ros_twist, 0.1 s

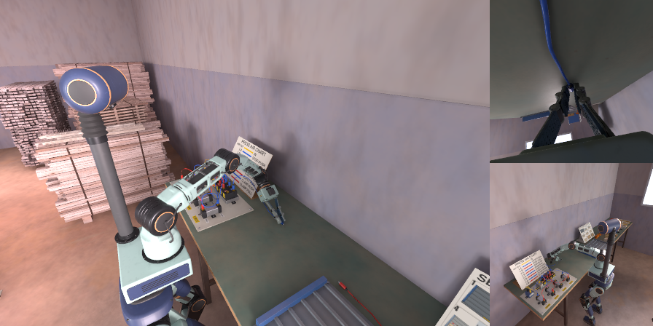R 620 46 22, 1 -77 -64, 100 1 0, 13. Base. Camera -15 -695 818, 45 78 -43, 86 -50 -2

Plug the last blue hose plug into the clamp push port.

twist: {linear: {x: -0.011, y: 0.020, z: 0.150}, angular: {x: 0.26, y: 0.01, z: -0.09}}
gripper: {position: 0.007}
cmd_vel: {linear: {x: 0.000, y: 0.000}, angular: {z: 0.00}}
